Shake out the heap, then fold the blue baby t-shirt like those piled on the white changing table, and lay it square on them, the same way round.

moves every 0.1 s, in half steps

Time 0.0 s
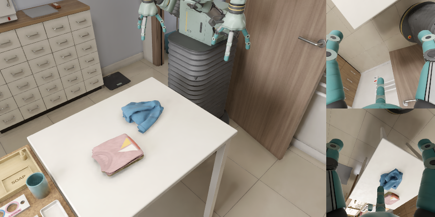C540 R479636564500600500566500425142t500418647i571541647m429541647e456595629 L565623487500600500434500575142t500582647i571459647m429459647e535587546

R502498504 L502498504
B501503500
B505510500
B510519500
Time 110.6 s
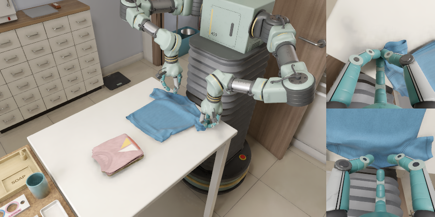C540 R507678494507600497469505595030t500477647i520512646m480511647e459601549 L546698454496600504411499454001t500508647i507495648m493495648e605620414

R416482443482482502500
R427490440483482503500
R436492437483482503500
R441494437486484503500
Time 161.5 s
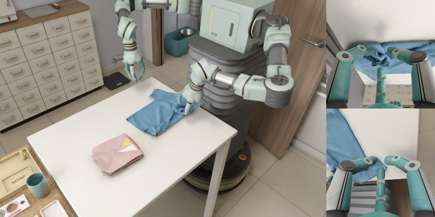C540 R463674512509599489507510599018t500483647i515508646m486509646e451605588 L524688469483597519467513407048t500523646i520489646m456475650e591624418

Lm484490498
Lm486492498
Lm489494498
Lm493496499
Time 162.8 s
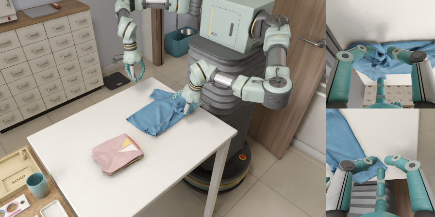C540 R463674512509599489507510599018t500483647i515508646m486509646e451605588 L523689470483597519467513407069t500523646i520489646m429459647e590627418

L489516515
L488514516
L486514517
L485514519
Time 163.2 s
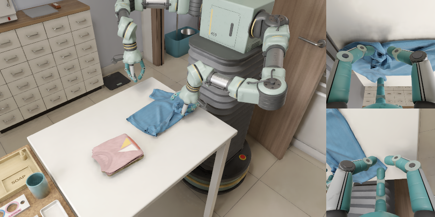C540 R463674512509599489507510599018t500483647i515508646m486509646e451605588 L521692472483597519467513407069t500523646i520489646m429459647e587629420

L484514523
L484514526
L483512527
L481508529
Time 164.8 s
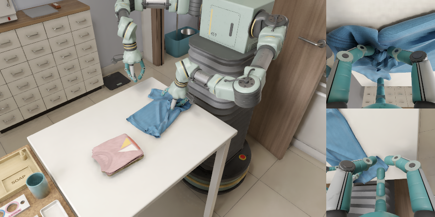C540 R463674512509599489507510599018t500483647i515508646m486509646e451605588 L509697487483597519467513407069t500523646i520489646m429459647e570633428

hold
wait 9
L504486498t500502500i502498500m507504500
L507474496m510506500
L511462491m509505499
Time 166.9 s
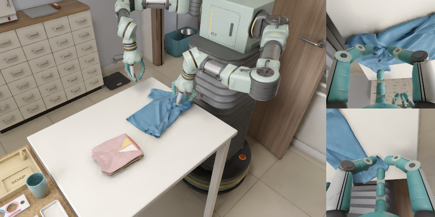C540 R463674512509599489507510599018t500483647i515508646m486509646e451605588 L517680476485597517456509411049t500525647i522487646m460476646e580619420

L549472430492528500500m510506500
L546480428492530500500m510506500
L543484431493530502500m510506500
L537488434493530502500m510506500
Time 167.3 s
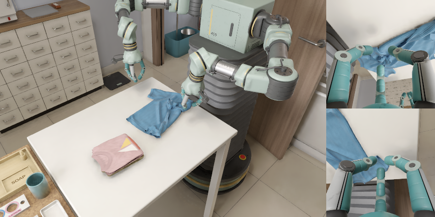C540 R463674512509599489507510599018t500483647i515508646m486509646e451605588 L525676464487598515442505419039t500525646i522487646m472483646e591616416

L535490439493528502500t500491497i488507496m509505497
L531492447493524502500t500500501i499500500m502501500
L527494451494522500500t500502501i502499501m501501501
L523496458496520502500
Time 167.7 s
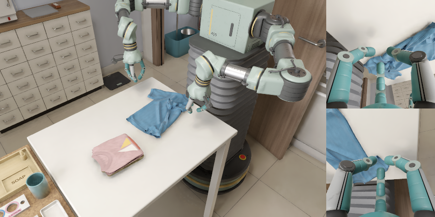C540 R463674512509599489507510599018t500483647i515508646m486509646e451605588 L529675454488598514430501428031t500523647i519489646m478487646e600616415

L519496465496518502500t500502500
L513498477
hold
hold
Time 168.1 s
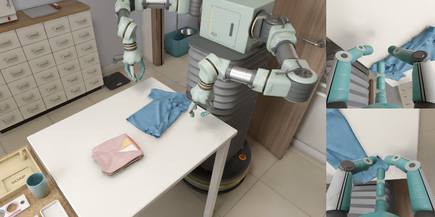C540 R463674512509599489507510599018t500483647i515508646m486509646e451605588 L532675449488598513425500434034t500525647i522488647m478488647e604616414

hold
hold
R508498497497492500500t500491500i507505500m492504500
R517498494496486499500t500488500i510506500m489506500
R524498489493478499500
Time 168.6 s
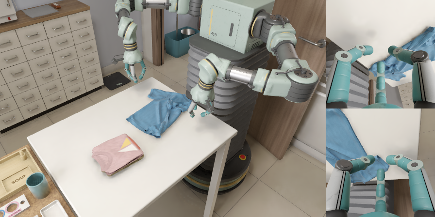C540 R464674511510599489504511599031t500476647i520512646m480512646e451606587 L532675449488598513425500434034t500525647i522488647m478488647e604616414

R525498488493476499500
R525498488492476500500m498501500
R525500488490476499500
R527500489490474499500
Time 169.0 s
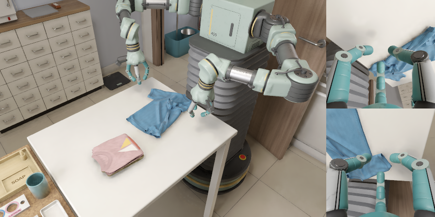C540 R468674509512598486490516598042t500471647i525514646m475515646e451606586 L532675449488598513425500434034t500525647i522488647m478488647e604616414

R527502489491474497500
R527502489491474497500
R526502486490472496500
R528502488490472496500
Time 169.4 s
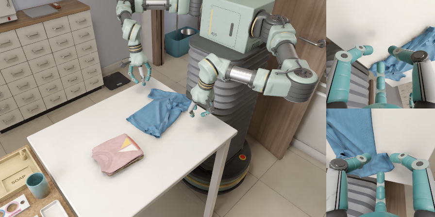C540 R472675506515597483476521595042t500471647i525514646m475515646e451608586 L532675449488598513425500434034t500525647i522488647m478488647e604616414

R528502485489470498500
R529502486490470496500
R529502486490470496500
R529502486490468496500
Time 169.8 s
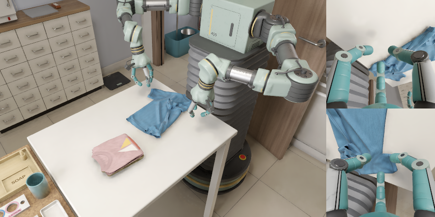C540 R477675504521596480460527588042t500471647i525514646m475515646e451609584 L532675449488598513425500434034t500525647i522488647m478488647e604616414

R528502485490468496500
R528504485489466495500
R528504485489466495500
R528504485490464493500
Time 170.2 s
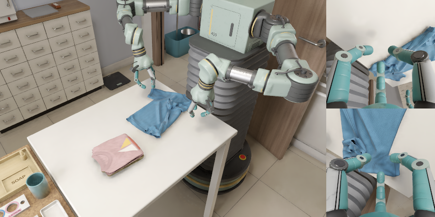C540 R481676501527594479445533577042t500471647i525514646m475515646e451611582 L532675449488598513425500434034t500525647i522488647m478488647e604616414

R526504484488460492500
R526504484488458492500
R525504482487456491500
R524504484488456489500
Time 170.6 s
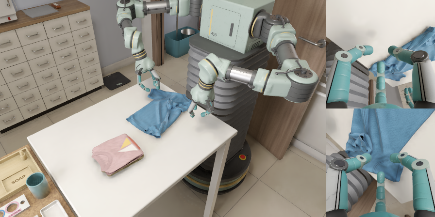C540 R485677498535592480432539562042t500471647i525514646m475515646e452614578 L532675449488598513425500434034t500525647i522488647m478488647e604616414

R524504484488456489500
R522506485490456488500
R525506485490456488500
R522506485491458489500
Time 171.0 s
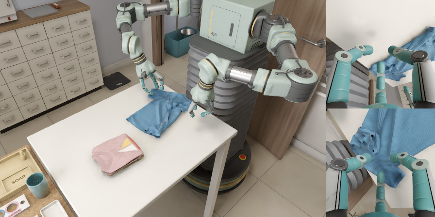C540 R489678495545588484422547541042t500471647i525514646m475515646e452616573 L532675449488598513425500434034t500525647i522488647m478488647e604616414

R522506485490462490500
R521508487491466492500
R522510488493470493500
R522510488496474493500
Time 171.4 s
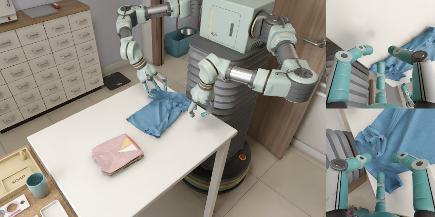C540 R492680493553584490418553521042t500471647i525514646m475515646e454619567 L532675449488598513425500434034t500525647i522488647m478488647e604616414

R524510489496478493500
R524512489496482496500
R524512489496486496500
R524514492497490497500
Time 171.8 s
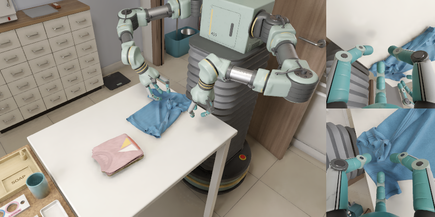C540 R496682490557582495418557508042t500471647i525514646m475515646e455621562 L532675449488598513425500434034t500525647i522488647m478488647e604616414

R524516492
R527526495
R528540496
R533554500
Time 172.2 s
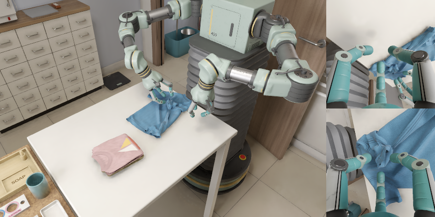C540 R500686489557582496418558506042t500471647i525514646m475515646e456624559 L532675449488598513425500434034t500525647i522488647m478488647e604616414

R533562503
R524546503
hold
hold
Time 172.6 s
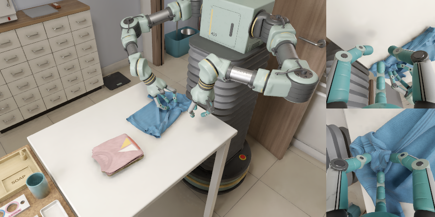C540 R504695489557582496418558506042t500471647i525514646m475515646e458629558 L532675449488598513425500434034t500525647i522488647m478488647e604616414

hold
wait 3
R499498504
hold
hold
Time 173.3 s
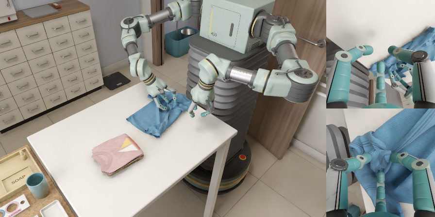C540 R504695489557582496418558506042t500471647i525514646m475515646e458629558 L532675449488598513425500434034t500525647i522488647m478488647e604616414

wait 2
Rt500505500i496498500m504498500
hold
Rt500505500i496498500m504498500
Rt500505500i496498500m504497500
